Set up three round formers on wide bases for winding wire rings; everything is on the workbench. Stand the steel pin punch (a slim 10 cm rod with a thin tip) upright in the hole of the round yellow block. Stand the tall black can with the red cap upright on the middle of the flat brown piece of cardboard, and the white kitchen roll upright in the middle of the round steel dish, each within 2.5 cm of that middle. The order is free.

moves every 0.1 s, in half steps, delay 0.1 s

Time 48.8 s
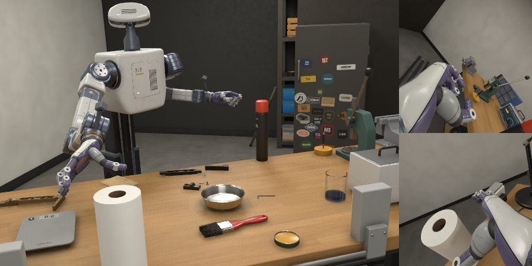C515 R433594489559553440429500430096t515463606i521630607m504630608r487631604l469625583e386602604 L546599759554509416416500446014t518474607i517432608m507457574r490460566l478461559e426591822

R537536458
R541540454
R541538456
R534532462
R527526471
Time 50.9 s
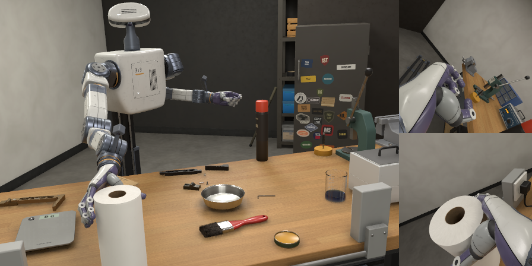C515 R446607475559553440429500430096t515470613i521619616m504621616r487622612l472614596e405591598 L546599759554509416416500446014t518474607i517432608m507457574r490460566l478461559e426591822

Rt500504502i500495503m500495503r500495503l500496503
Rt500505503i500501500m500495503r500495503l500493505
Rt500505503m500496503r500496503l500493505
Rt500505503m500496503r500496503
Rt500504503m500495503r500495503l500496502
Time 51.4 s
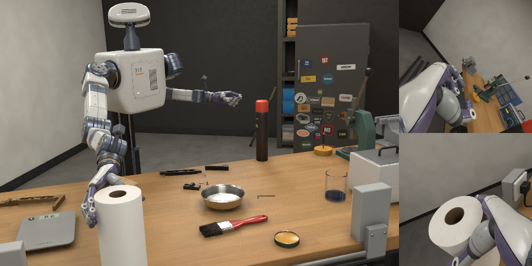C515 R446607475559553440429500430096t515479618i521617618m504612622r488613618l472602603e405591598 L546599759554509416416500446014t518474607i517432608m507457574r490460566l478461559e426591822

Rt500504502m500495503r500494503l500496502
Rt500505503m500494502r500494502l500495502
Rt500506503m500499500r500495501l500495502
Rt501504501i500496501m500498500r500499500l499508496
Rt501510502i500493503m500496501r500499500l499512494
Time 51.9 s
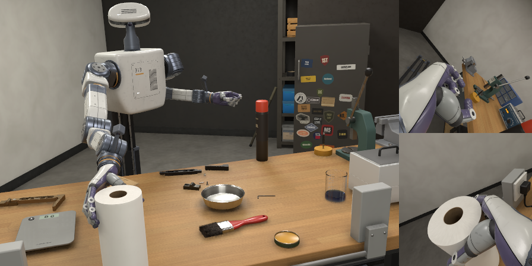C515 R446607475559553439429500430096t515484622i521617618m504609625r488605622l473592608e405591598 L546599759554509416416500446014t518474607i517432608m507457574r490460566l478461559e426591822

Rt500514503i500491504m500493502l499510495
Rt500514502i500492503m500492501r500499501
Rt500513502i500493502m500490501r500497501l500501499
Rt500513503i500494502
Rr500499500
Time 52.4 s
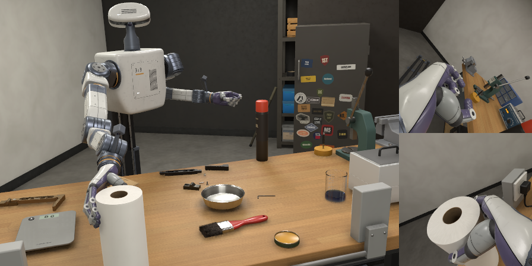C515 R446607475559553439429500430096t515491623i521608621m504606625r488604622l473601604e405591598 L546599759554509416416500446014t518474607i517432608m507457574r490460566l478461559e426591822

Rr500499500
Rt499513502
hold
R500492500t499517504i500491504m500486500r500499500l499498501
R500476500
R500452500
R502432502
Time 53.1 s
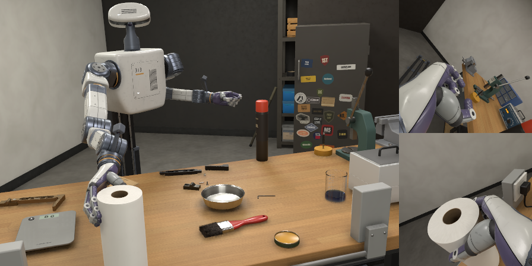C515 R446605475559553440429500430096t514492624i521606623m504603625r488602622l473596606e405591598 L546599759554509416416500446014t518474607i517432608m507457574r490460566l478461559e426591822

R512426517500498500500e491492495
R528434541500492500500
R545454567500488500500
R559474585500484500500
R566488596500482498500
